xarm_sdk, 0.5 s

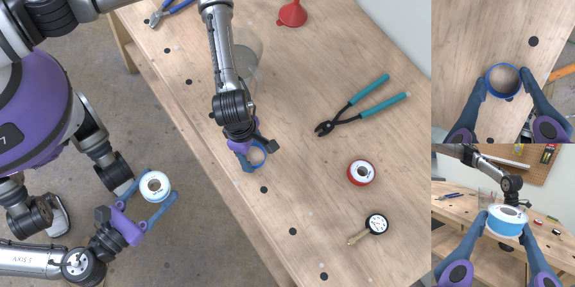R 478 264 158, -31 95 0, 95 31 0, 57. L 484 509 22, 26 18 -95, 58 -82 0, 63. Camera 743 234 984, -32 20 -93, 53 85 0
right.set_servo_cartesian([477.6, 264.3, 158.3, -146.1, -89.9, 74.2])
right.set_gripper_position(484)
left.set_servo_cartesian([483.6, 509.2, 22.1, 179.8, -18.3, 35.3])
left.set_gripper_position(537)

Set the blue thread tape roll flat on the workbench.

right.set_servo_cartesian([477.7, 264.6, 158.0, -63.6, -89.8, -8.3])
right.set_gripper_position(391)
left.set_servo_cartesian([483.5, 509.5, 20.2, 179.7, -18.2, 35.4])
left.set_gripper_position(733)
